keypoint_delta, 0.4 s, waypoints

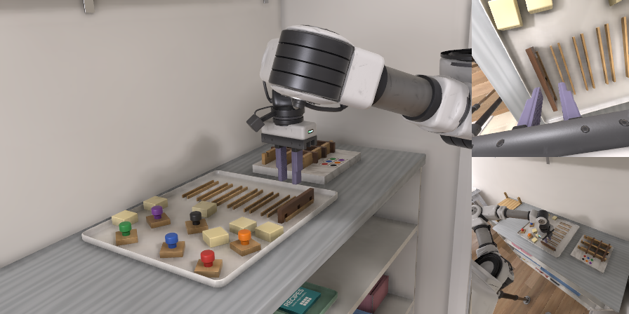R 95 353 996, 0 100 0, -73 0 69, 27. Base. Camera 435, -2 29 96, 100 6 0

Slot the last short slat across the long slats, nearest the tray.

R499520471503499505495499495 B500500500
